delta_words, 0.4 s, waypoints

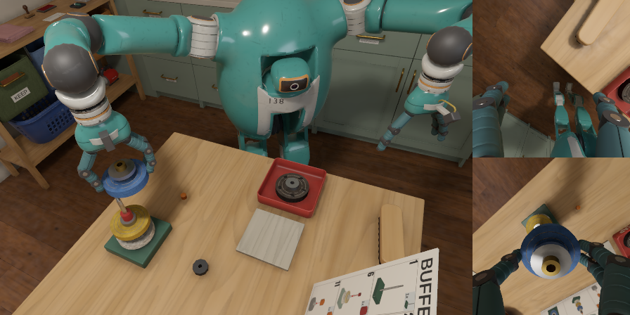R -261 454 425, 1 100 0, 86 -1 51, 82, tips 0 -52 146, 12 48 147, -12 47 147. L 380 540 569, 0 100 0, -98 0 -22, 126, tips 0 75 145, 12 -74 147, -12 -74 147. Base. Camera 690, -6 71 71, 100 8 0

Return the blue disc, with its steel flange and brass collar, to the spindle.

R left 35 down 14 near 11 cw 3 close 15t500507500i500495500m500494500 L right 0 B500500500
